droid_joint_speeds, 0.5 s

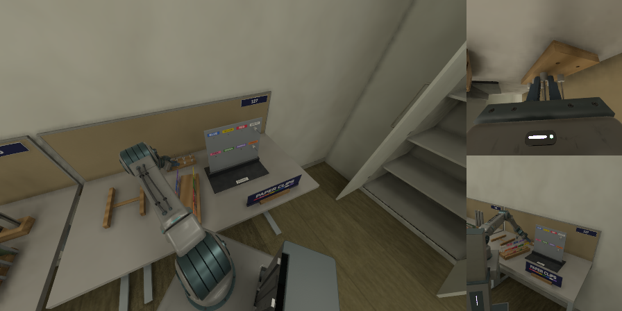R joints 27 70 -4 68 -63 50 -57, 567 -477 37, -20 -72 -66, 96 -26 0, 15. Torso joints 610. Base. Head -69 43. Camera -47 72 787, 26 -69 -68, -94 -35 0

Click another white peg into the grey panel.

[0.00, -0.06, 0.00, 0.03, 0.01, 0.01, -0.03, 0.87, 0.000, 0.000, 0.000, 0.000, 0.00, 0.00]
